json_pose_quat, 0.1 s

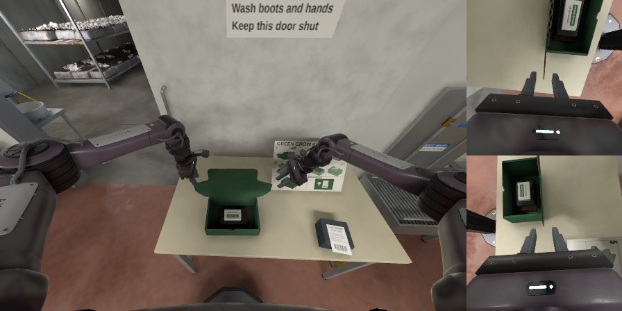R 563 -216 221, 1 57 -82, 100 -1 0, 32. L 565 171 242, 0 -13 -99, -100 1 0, 32. Base. Head 0 45. Camera 140 -1 819, 71 0 -71, 0 -100 0
{"right": {"position": [0.563, -0.216, 0.221], "rotation": [0.211, -0.677, -0.672, -0.215], "gripper": 0.032}, "left": {"position": [0.565, 0.171, 0.242], "rotation": [0.048, 0.704, -0.707, 0.047], "gripper": 0.032}, "base": [0.000, 0.000, 0.000], "head": [-0.002, 0.781]}

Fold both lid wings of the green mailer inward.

{"right": {"position": [0.561, -0.214, 0.221]}, "left": {"position": [0.563, 0.172, 0.243], "rotation": [0.048, 0.704, -0.707, 0.048]}, "head": [-0.001, 0.782]}
